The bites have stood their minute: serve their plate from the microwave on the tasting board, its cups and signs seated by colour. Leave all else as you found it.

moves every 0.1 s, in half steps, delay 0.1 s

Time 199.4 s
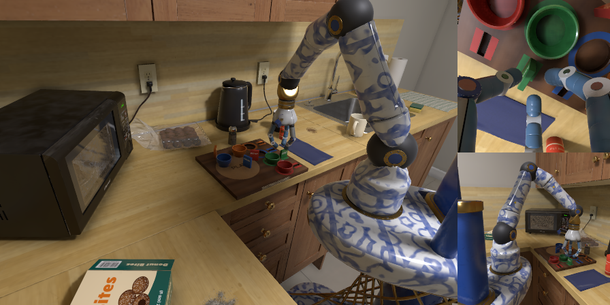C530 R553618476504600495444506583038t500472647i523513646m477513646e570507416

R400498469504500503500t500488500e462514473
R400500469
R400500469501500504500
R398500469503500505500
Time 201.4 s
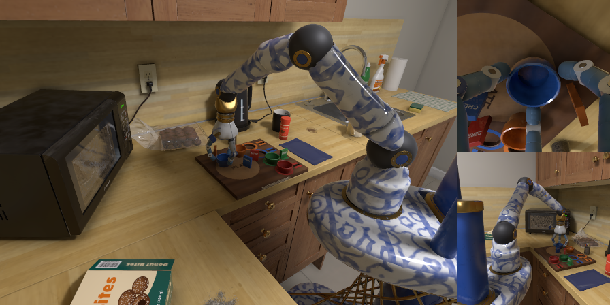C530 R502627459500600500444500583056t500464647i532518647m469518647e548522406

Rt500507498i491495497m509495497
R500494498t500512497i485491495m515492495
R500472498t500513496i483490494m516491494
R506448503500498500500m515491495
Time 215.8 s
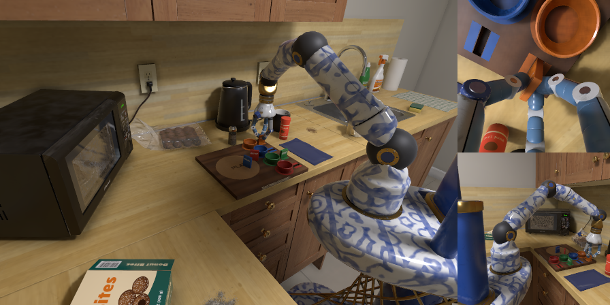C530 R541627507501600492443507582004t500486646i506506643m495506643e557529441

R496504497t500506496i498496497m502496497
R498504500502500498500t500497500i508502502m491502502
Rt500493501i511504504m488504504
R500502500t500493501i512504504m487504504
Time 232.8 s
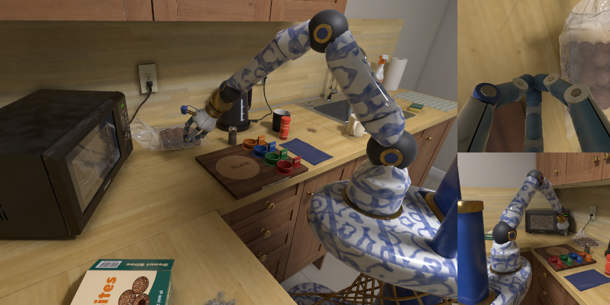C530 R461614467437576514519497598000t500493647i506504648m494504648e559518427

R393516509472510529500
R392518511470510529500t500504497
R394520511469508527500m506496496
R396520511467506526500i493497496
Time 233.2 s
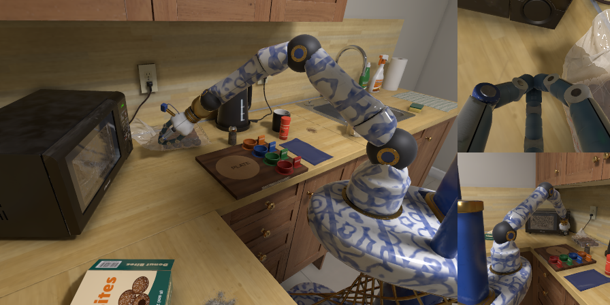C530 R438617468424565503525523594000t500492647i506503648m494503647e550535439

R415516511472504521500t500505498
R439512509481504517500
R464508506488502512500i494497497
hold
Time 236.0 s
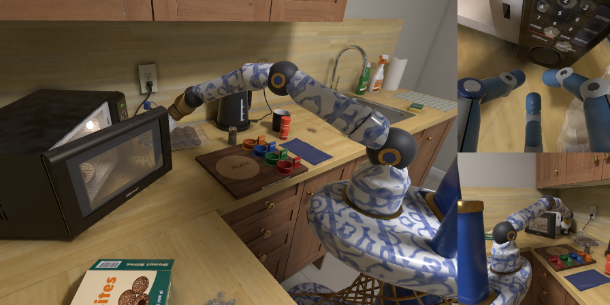C530 R430615464427567488502519598022t500481647i517510646m484509646e545542438

R592496444502500490500
R594500442500502488500
R594502442500502488500
R591502439501502486500
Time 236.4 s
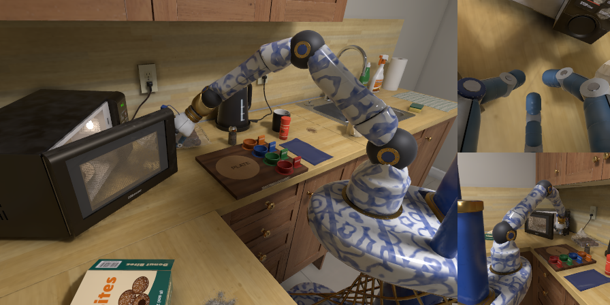C530 R448614453430571490504518598022t500481647i517510646m484509646e554527435

R586504432501504486500
R581504425501504486500
R577502423501502486500
R572502418501502486500
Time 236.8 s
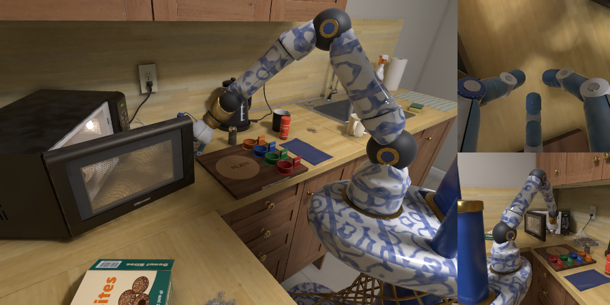C530 R469615437437578493508516598022t500481647i517510646m484509646e567512426

R567504413500502488500
R562504408500502488500
R556504407501504486500
R548502403501504486500
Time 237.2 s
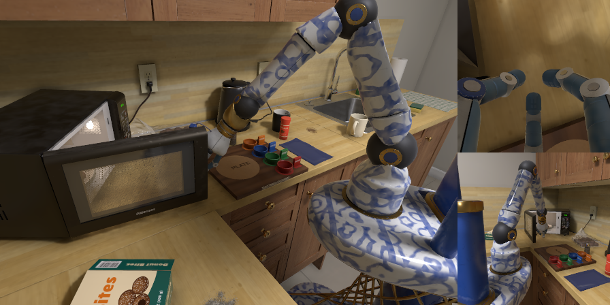C530 R483616417444583495512514598022t500481647i517510646m484509646e573504412

R541502400500502488500
R537502399500502488500
R528502403500504490500
R519502410501502492500
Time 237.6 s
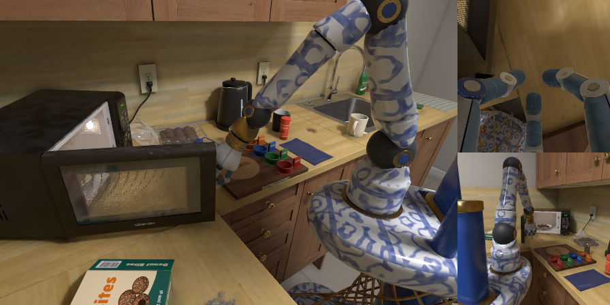C530 R491616396451587496516513598022t500481647i517510646m484509646e577501394

R512502425
R507500440500500498500
R504500466
hold
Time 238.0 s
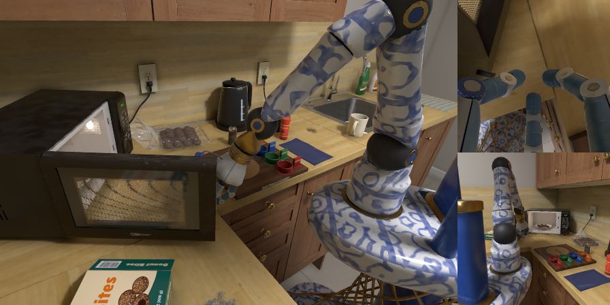C530 R493616383453588497516512598022t500481647i517510646m484509646e579502384

hold
hold
R479496516499508506500t500498500i502501500m498502500
R457490535498518512500
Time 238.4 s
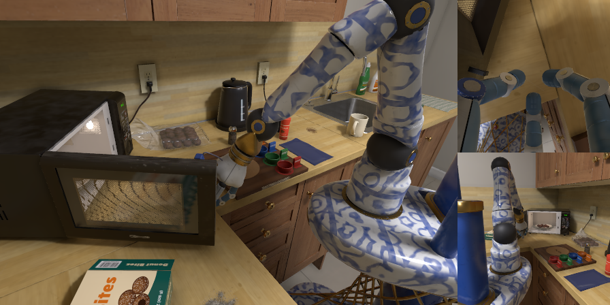C530 R492616385451587498518513598023t500480647i517510646m483509646e578502384

R437486553494524519500t500498500
R423484565495530526500
R412482569495534529500
R406484560495532529500
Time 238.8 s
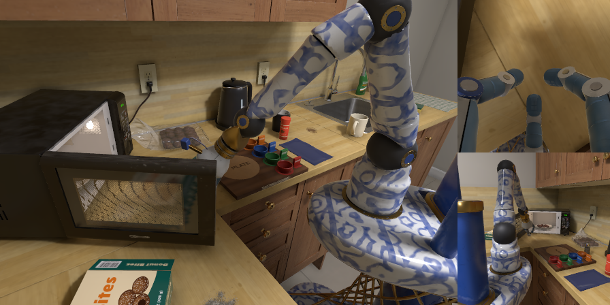C530 R474613398438578507536521591027t500479647i519511646m482511646e570505391

R399490542496524522500
R390496522495514515500
R385502507496508511500
R384504503496506509500
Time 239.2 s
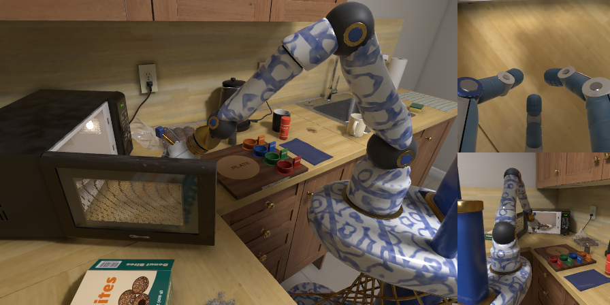C530 R451612404430571512545529584027t500479647i519511646m482511646e556514390

R383504495496506509500
R383506495496506509500
R385506495496504511500
R389504496496504511500
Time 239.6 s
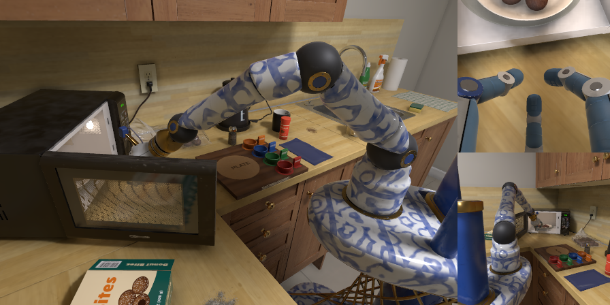C530 R428613403428568513547534582027t500479647i519511646m482511646e545528381

R411502496497504508500
R438502493499502506500
R466500496
R490500498499500504500
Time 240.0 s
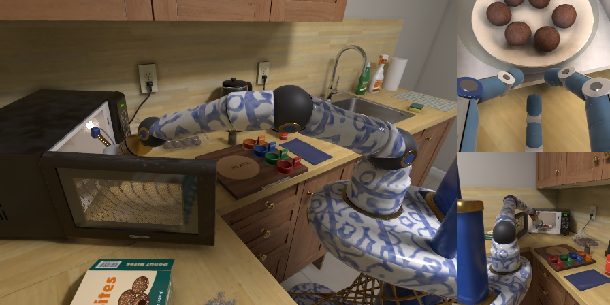C530 R411614402426565514547537580027t500479647i519511646m482511646e534548376

hold
hold
R481506505
R464514510
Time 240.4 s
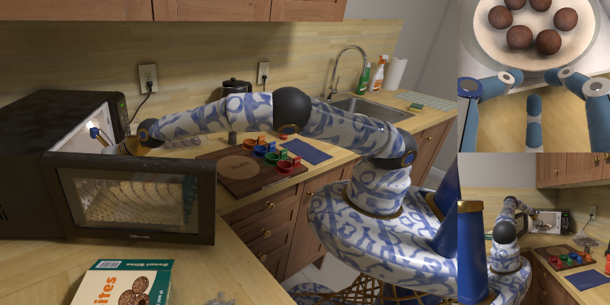C530 R409614403425564514547538580027t500479647i519511646m482511646e533551377

R466520508
R481518503
R494516501
R500516500
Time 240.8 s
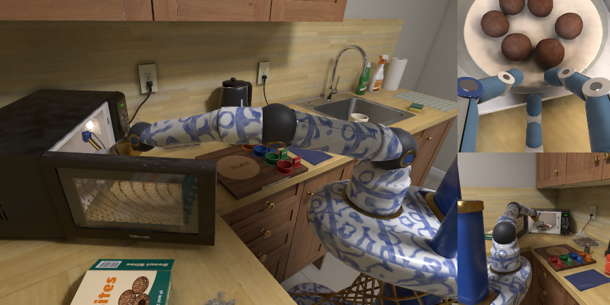C530 R404619404425565514547538580027t500479647i519511646m482511646e529559380

R506510499
R513504498t500503500i497499500m502498500
R511502496t500507497i492497497m507495497
R505500497t500520490i476488486m522487486
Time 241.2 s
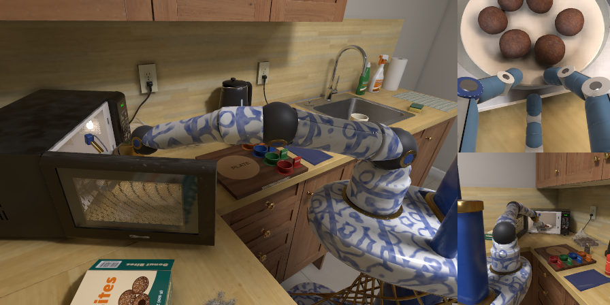C530 R406619403424564514547538580024t500479647i518509646m484509646e530557379

R500498500t500530482i465481473m533481474
R500498502t500528482i468483473m529483474
R498498502t500520487i477490481m524486480
R498496500i477490481m525486479
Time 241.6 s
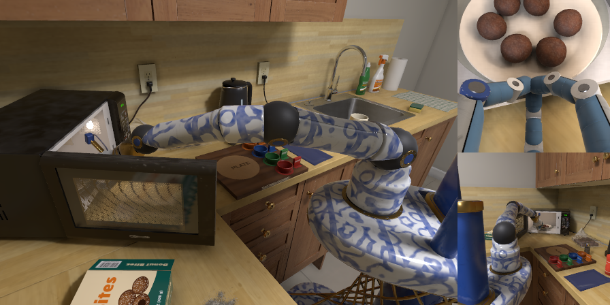C530 R406619404425564514547538579000t500492641i505500639m494504641e530557379

R498490500501500506500t500520486i476490480m525485477
R500484500502500513500
R510484502503500515500
R521488498503500515500
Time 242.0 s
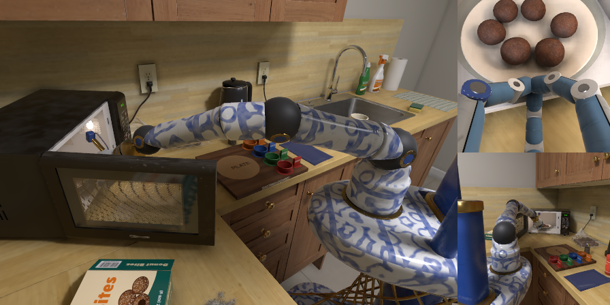C530 R406616404420558514544541580000t500492641i506500640m495504641e532552380

R530494493502500511500t500515490i480493485m520488483
R532500494503500505500t500511494i484495490m515490488
R525504497502500502500t500514491i481493486m519488484
R517506497t500515490i480492485m520488483
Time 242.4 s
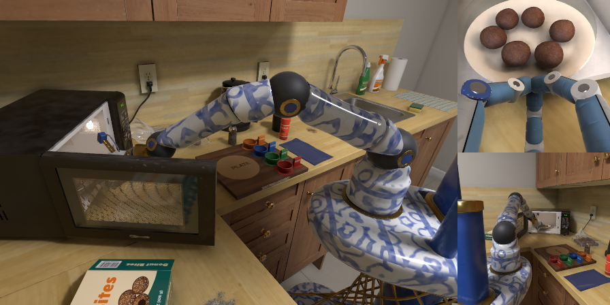C530 R412616402417553515542542580000t500492642i506500640m495504641e535542387

R509504498t500509494i487496491m513491490
R504502499500498500500t500497501i501504501m499500500
Rt500488504i511510506m488506505
R502502500500500500500t500488505i512511507m487507506
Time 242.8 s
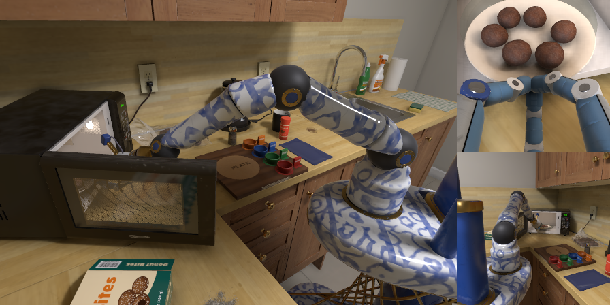C530 R413616402416553515541542581004t500488643i509503642m492505642e535540390

Rt500490504i511509506
R500500500i505504502
Rt500499500m498501500
hold
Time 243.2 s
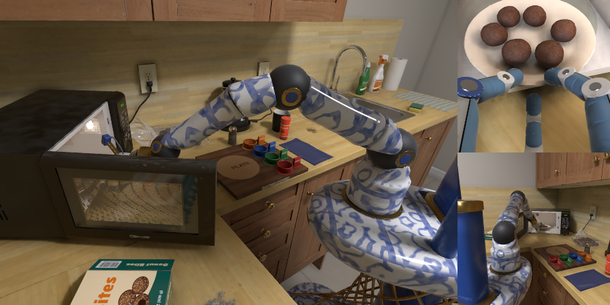C530 R413617402417553515541542581027t500479647i519511647m482511646e535540390

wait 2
R496504501502500511500
R490506498506500523500
R486504497507500530500
R487502494505498529500
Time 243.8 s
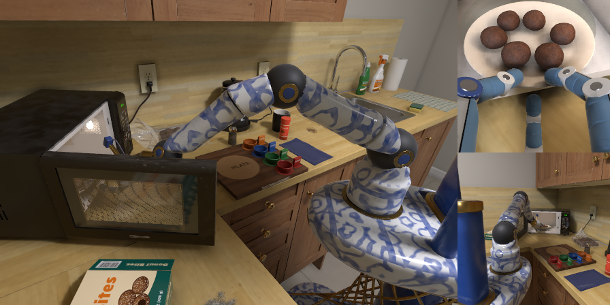C530 R412617402411543517537544582027t500479647i519511647m481511646e533543398

R493500495503498519500
hold
hold
Rt500503500i498498500m502499500
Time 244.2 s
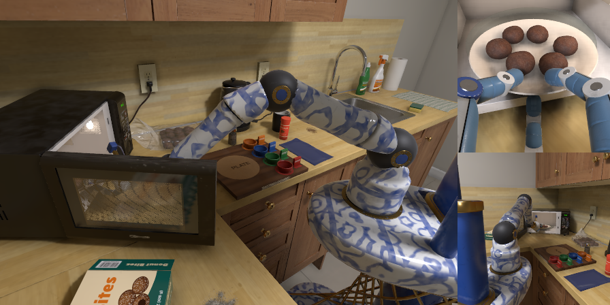C530 R410617401407533517532547582027t500479647i519511647m481511646e532546400

Rt500505500i496497500m504498500
Rt500505500i496497500
Rt500505500i495497500m504498500
Rt500505500i495497500m504497500
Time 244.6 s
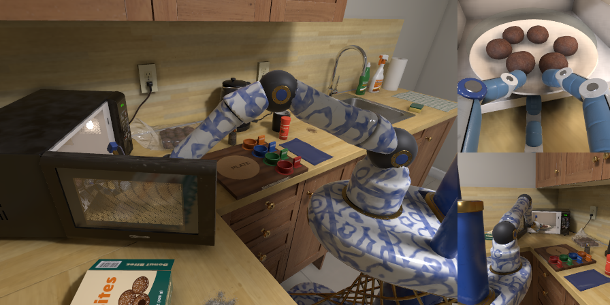C530 R410617401407533517531547583019t500483647i515509647m485509647e532546400

Rt500505500i495497500m504497500
Rt500505500i495497500m504497500
Rt500505500i495497500m501500500
Rt500505500i495497500
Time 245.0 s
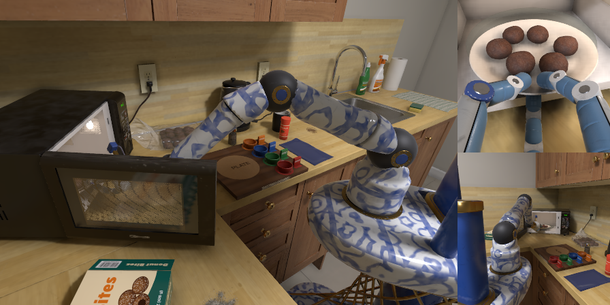C530 R410617401407533517531547583008t500490647i510505647m488507647e532546400

Rt500505500i495497500
Rt500506496i491495494m510494495
Rt500517488i478487482m524486484
R500498500500500502500t500522484i473484475m530482477
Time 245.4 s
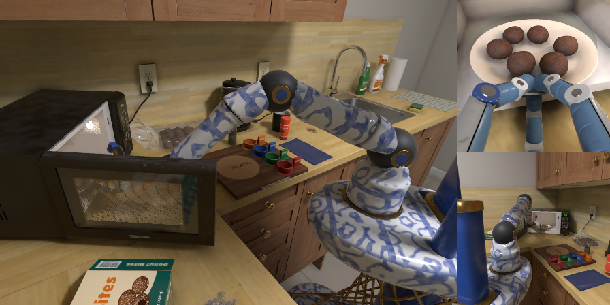C530 R410617401407533517531547582000t500493646i505503646m490506646e532546400

R502490500501500506500
R502484500502500511500i475485477m527484478
R500480500503500515500
R500482500503500515500
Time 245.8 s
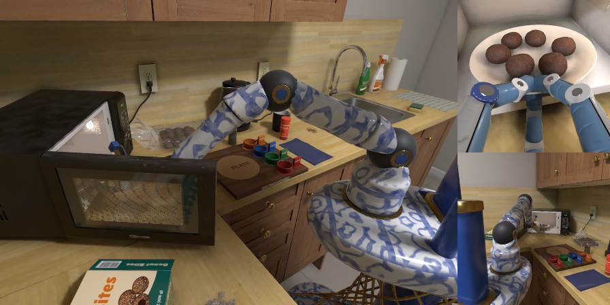C530 R410615401405527517528548583000t500494645i505503646m491506646e532546401

R502488500
R502492500t500522485i473485475m528483477
R500496500499500504500t500525482i470483471m531481472
R500498500t500527479i467481466m534480468
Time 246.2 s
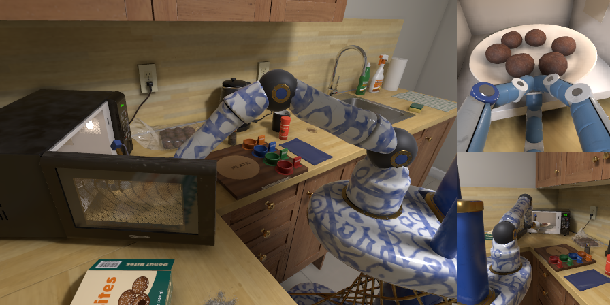C530 R410613401404523517527549583000t500494645i505503646m491506646e532546401

Rt500528478i466481464m535479466
hold
hold
R520492502498500502500
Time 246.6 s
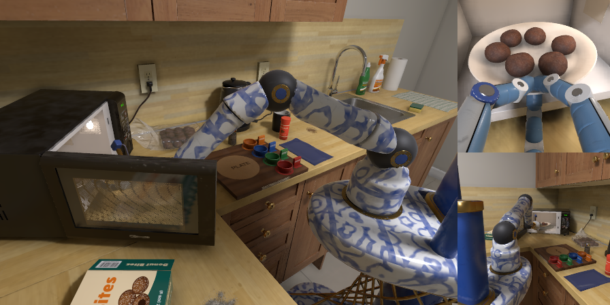C530 R410613401404523517527549583000t500494645i504503645m491506645e532546401

R540486501493502503500
R555484502493504503500
R563490501496504501500
R576494506498506502500
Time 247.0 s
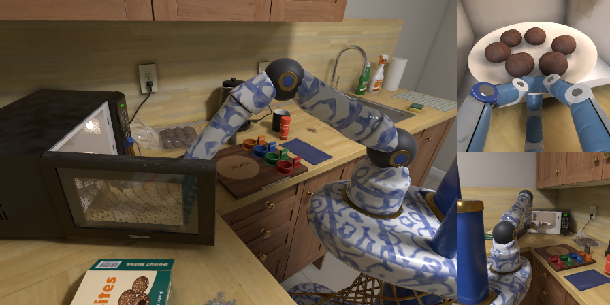C530 R421611402404523518528552580000t500494645i504503645m491506645e536537404

R592494509498506502500
R597496506500506500500
R599496506500506500500
R598498510500508502500e532460494
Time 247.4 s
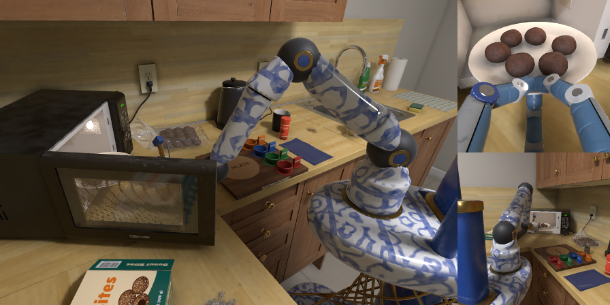C530 R442610404405524521531553579000t500494645i504503645m491506645e544526405

R597498514502508502500e528466491
R596498518502508502500
R596498522500510502500
R587500522500520502500
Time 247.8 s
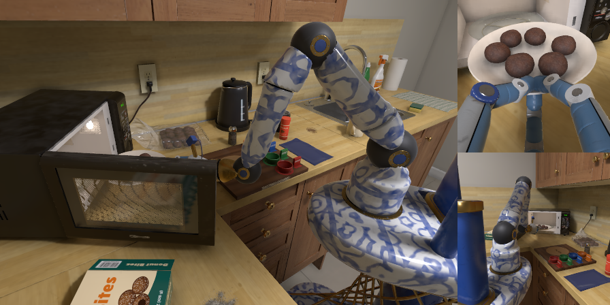C530 R464610408407524527536553577000t500494645i504503645m491506645e550519404

R582500521502532502500
R579500523502538500500
R578500529500540500500
R577500533500542502500
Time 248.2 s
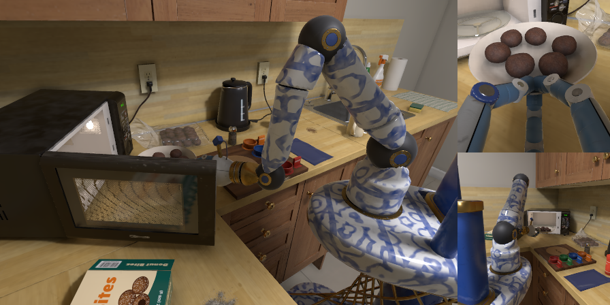C530 R481610414416524549554553566000t500494645i504503645m491506645e552517400

R575502534502542502500
R575502534502540500500
R577502537502542500500
R577502537502542502500
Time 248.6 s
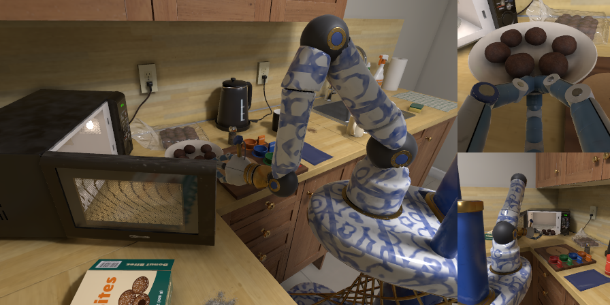C530 R498610423434524572571553547000t500494645i504503645m491506645e552517397

R573502534502540502500
R575500536502540500500
R573502536502540500500
R559510531500534500500
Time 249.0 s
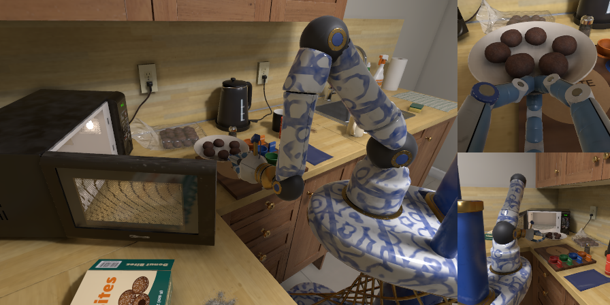C530 R515611431457524587581554525000t500494645i504503645m491506645e552518397

R545520523498528498500
R526536513496516497500
R511546506494506499500
R504542503487502495500
